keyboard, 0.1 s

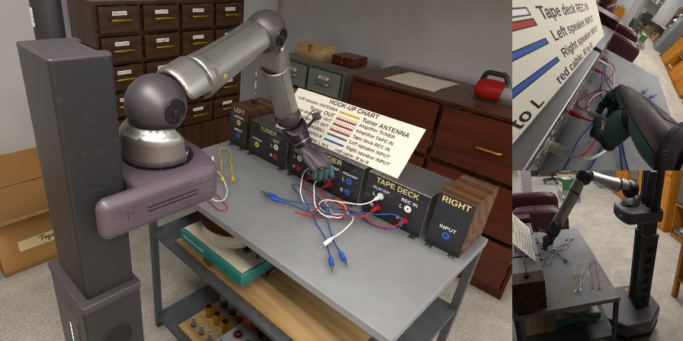R 251 630 1171, 18 97 17, 68 0 -73, 0, tips 17 35 106, 19 54 108, 6 45 63, -10 43 56, -22 41 51. Base. Camera 697, 3 46 89, 100 -6 0

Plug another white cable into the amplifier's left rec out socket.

> d4 w2 e1 j1 x1
